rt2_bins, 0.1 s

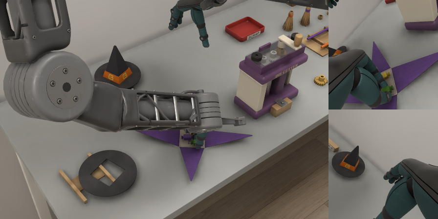R 221 -137 170, 1 0 -100, 94 34 1, 96, tips 15 -12 123, 21 106 124, 4 106 125, -13 107 122. L -1 -51 16, -1 0 -100, -95 32 1, 3, tips 16 -33 124, 16 -57 126, 7 -45 63, -10 -43 56. Base. Camera -629 335 826, 65 -31 -69, -43 -90 0

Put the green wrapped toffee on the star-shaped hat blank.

0 128 128 128 128 128 128 0 128 128 128 128 128 128 128 128 128 128 128 128 128 128 129 128 128 128 247 128 132 129 128 124 129 128 128 128 128 128 128 128 128 128
